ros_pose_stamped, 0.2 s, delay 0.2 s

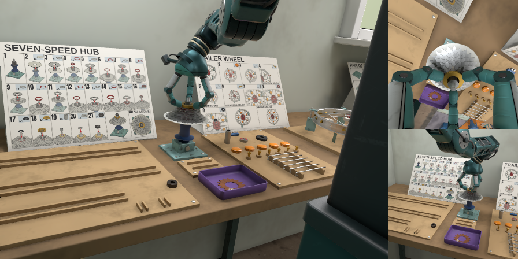R 562 -165 133, 0 -1 -100, -6 -100 1, 39, tips 0 -29 137, 24 14 136, -23 13 137. Base. Camera -198 317 367, 79 -53 -32, -52 -84 11
pose: {position: {x: 0.5620, y: -0.1650, z: 0.1334}, orientation: {x: 1.000, y: -0.031, z: 0.001, w: 0.004}}
gripper: {position: 0.0386}
thumb: {thumb_x: 0.0000, thumb_y: -0.0290, thumb_z: 0.1367}
index: {index_x: 0.0238, index_y: 0.0138, index_z: 0.1364}
middle: {middle_x: -0.0228, middle_y: 0.0132, middle_z: 0.1367}
base: {forward: 0.0000, left: 0.0000, turn_left: 0.000}

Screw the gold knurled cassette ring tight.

pose: {position: {x: 0.5630, y: -0.1641, z: 0.1336}, orientation: {x: 0.996, y: 0.085, z: 0.001, w: 0.000}}
gripper: {position: 0.0319}
thumb: {thumb_x: 0.0000, thumb_y: -0.0260, thumb_z: 0.1354}
index: {index_x: 0.0198, index_y: 0.0119, index_z: 0.1345}
middle: {middle_x: -0.0186, middle_y: 0.0108, middle_z: 0.1349}
